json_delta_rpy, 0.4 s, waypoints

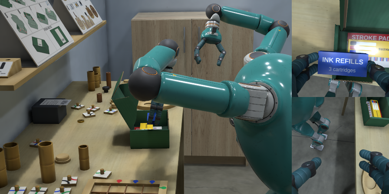R 310 -338 210, -1 57 -82, 94 28 18, 69, tips 0 -44 145, 12 42 147, -12 43 147. L 421 132 115, 20 11 -97, 28 -96 -5, 84, tips 0 55 146, 12 -46 147, -12 -46 147. Base. Camera -4 1562 635, 29 -91 -29, -96 -29 -3

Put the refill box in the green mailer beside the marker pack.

{"right": {"position": {"x": 0.1, "y": 0.0, "z": 0.4}, "rotation": {"roll": 0.1, "pitch": 0.0, "yaw": 0.0}, "thumb": {"thumb_x": 0.0, "thumb_y": 0.1, "thumb_z": -0.1}, "index": {"index_x": 0.0, "index_y": 0.3, "index_z": 0.0}}, "left": {"position": {"x": 39.5, "y": -82.7, "z": -14.3}, "rotation": {"roll": -0.4, "pitch": -0.3, "yaw": -1.0}, "grip": 0.55, "thumb": {"thumb_x": 0.0, "thumb_y": -11.3, "thumb_z": 0.3}, "index": {"index_x": 0.0, "index_y": 9.7, "index_z": -0.1}, "middle": {"middle_x": 0.0, "middle_y": 8.0, "middle_z": -0.1}}, "base": {"forward": 0.2, "left": 0.2, "turn_left": 0.0}}
